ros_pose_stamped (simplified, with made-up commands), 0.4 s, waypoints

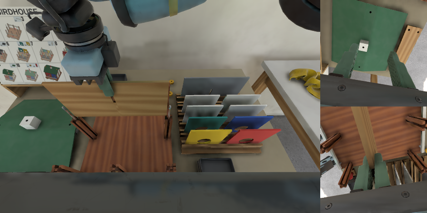R 398 122 1068, 1 0 -100, 100 1 1, 6. L 424 410 1103, -1 1 -100, -100 -2 1, 50. Base. Head 0 56. Camera 180 0 1313, 57 0 -82, 0 -100 0
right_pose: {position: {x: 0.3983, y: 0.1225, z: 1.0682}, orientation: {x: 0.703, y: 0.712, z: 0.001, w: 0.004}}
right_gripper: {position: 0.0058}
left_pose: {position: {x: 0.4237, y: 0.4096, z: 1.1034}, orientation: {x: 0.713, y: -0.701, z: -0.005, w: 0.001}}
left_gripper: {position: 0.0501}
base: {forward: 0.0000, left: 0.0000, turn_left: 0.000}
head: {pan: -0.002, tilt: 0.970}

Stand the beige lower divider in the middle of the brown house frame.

right_pose: {position: {x: 0.3926, y: 0.1211, z: 0.9654}, orientation: {x: 0.703, y: 0.711, z: 0.000, w: 0.003}}
right_gripper: {position: 0.0002}
left_pose: {position: {x: 0.4234, y: 0.4096, z: 1.1035}, orientation: {x: 0.713, y: -0.701, z: -0.005, w: 0.000}}
base: {forward: -0.0001, left: 0.0001, turn_left: 0.000}
